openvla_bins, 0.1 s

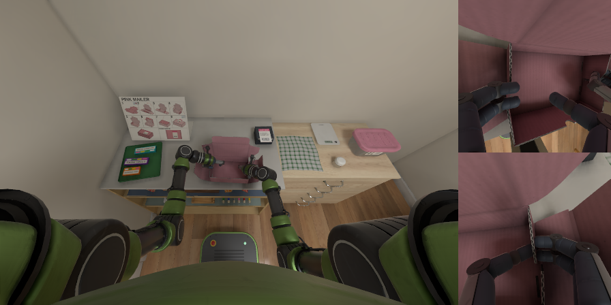R 119 88 962, 4 -7 100, 100 8 -3, 0, tips 0 -8 128, 12 7 129, -12 8 130. L -75 81 928, 38 35 86, 92 -8 -38, 41, tips 0 30 129, 12 -29 130, -12 -28 130. Base. Head 0 57. Camera 1753, 0 -54 -84

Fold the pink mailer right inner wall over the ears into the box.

128 128 128 128 128 128 1 128 128 128 128 128 128 128 128 128 132 129 129 128 128 128 85 128 128 128 128 128 128 128 127 129 128 128 128 128 128
